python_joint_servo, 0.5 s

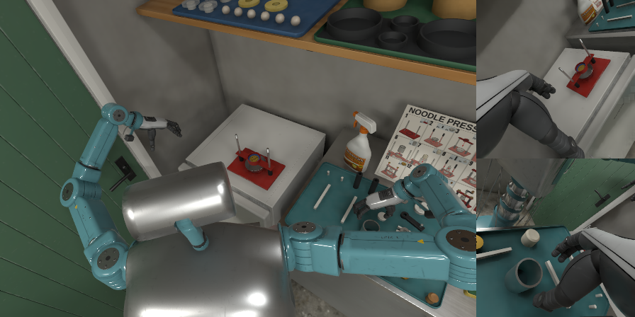R joints 59 116 -76 102 140 -75 -107, 224 -508 104, 0 0 -100, 17 98 1, 70, tips 15 4 124, 24 89 125, 6 90 125. L joints 94 42 -59 81 97 -84 -20, 552 198 271, 0 0 -100, -50 86 0, 96, tips 15 12 123, 21 -106 124, 4 -106 125. Torso joints 341. Base. Camera -199 -162 986, 65 8 -76, -5 -99 -15
right.servo_j([1.032, 2.023, -1.333, 1.785, 2.449, -1.303, -1.870])
right.gripper.move(0.070)
right.move_thumb(0.015, 0.004, 0.124)
right.move_index(0.024, 0.089, 0.125)
right.move_middle(0.006, 0.090, 0.125)
left.servo_j([1.635, 0.725, -1.038, 1.408, 1.691, -1.460, -0.350])
left.gripper.move(0.096)
left.move_thumb(0.015, 0.012, 0.123)
left.move_index(0.021, -0.106, 0.124)
left.move_middle(0.004, -0.106, 0.125)
torso.move(0.341)
base.move(0.000, 0.000, 0.000)

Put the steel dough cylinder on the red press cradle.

right.servo_j([1.030, 2.024, -1.351, 1.791, 2.444, -1.285, -1.878])
